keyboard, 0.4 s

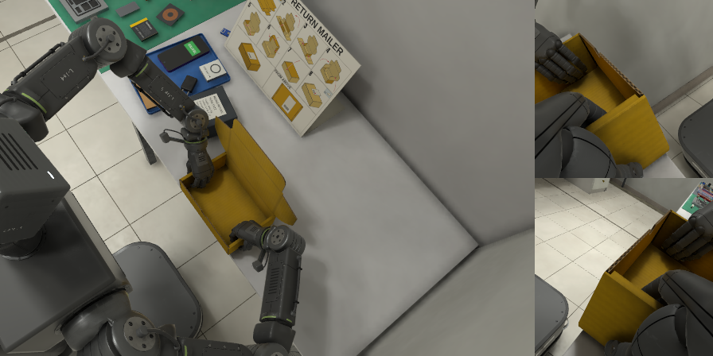R 43 1160 255, -20 96 -19, -68 0 73, 6, tips 13 30 104, 18 50 104, 3 49 104, -10 48 102, -23 50 91. L -95 1159 437, -25 96 -16, -52 1 85, 6, tips 13 -30 104, 18 -49 105, 3 -49 104, -11 -47 103, -24 -48 92. Base. Camera 1934, 10 93 36, 99 -11 0

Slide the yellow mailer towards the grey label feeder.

R> w1 x6 middle 0 -1 0 ring 0 -1 0 little 0 -1 0 L> x6 thumb -1 3 1 middle 0 1 0 ring 0 2 0
